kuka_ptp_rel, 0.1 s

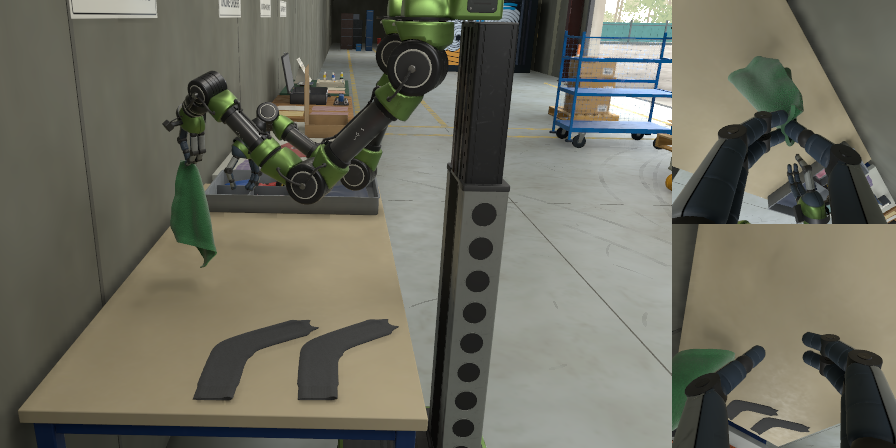R joints 19 12 110 44 -92 137, 562 -272 1043, 10 18 -98, -76 -63 -19, 40, tips 0 -29 145, 12 28 146, -12 28 147. L joints -18 36 98 24 -84 163, 661 -33 1180, 13 -21 -97, 70 -68 24, 0, tips 0 9 144, 12 -4 147, -12 -3 146. Torso joints 713. Base. Camera 252 1594 1556, 0 -95 -32, -100 -1 2

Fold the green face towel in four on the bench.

R: PTP_REL {A1 -0.10, A2 -0.02, A3 0.08, A4 -0.08, A5 0.01, A6 0.08}
R: GRIP(40.8)
L: PTP_REL {A1 0.09, A2 -0.04, A3 0.08, A4 0.09, A5 -0.03, A6 -0.03}
L: GRIP(0.2)
SET_base({forward 0.0, left -0.3, turn_left -0.03})
